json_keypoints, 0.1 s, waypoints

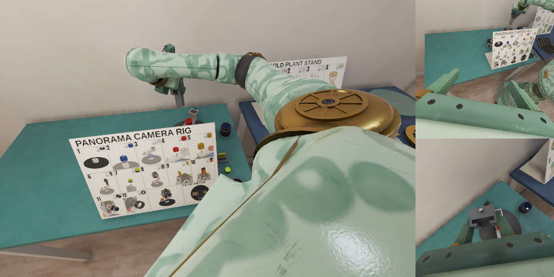R 511 -437 263, 17 -65 -74, -96 -26 1, 45. L 490 311 410, 23 -72 -65, -96 -28 -2, 110. Base. Head -54 50. Camera 94 -63 620, 37 -52 -77, -81 -58 0
{"right": {"points": [490.9, -359.2, 351.5, 542.6, -428.8, 262.4, 479.9, -445.9, 263.0]}, "left": {"points": [462.6, 397.7, 488.4, 428.0, 292.2, 409.0, 552.6, 329.3, 411.9]}, "base": [0.0, 0.0, 0.000], "head": [-0.948, 0.881]}

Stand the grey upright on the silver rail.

{"right": {"points": [491.1, -359.4, 352.1, 538.0, -429.9, 262.8, 485.0, -444.3, 263.2]}, "left": {"points": [461.7, 398.2, 488.9, 427.6, 292.7, 409.3, 552.1, 329.9, 412.8]}, "base": [-68.6, -3.8, 0.003], "head": [-0.941, 0.880]}
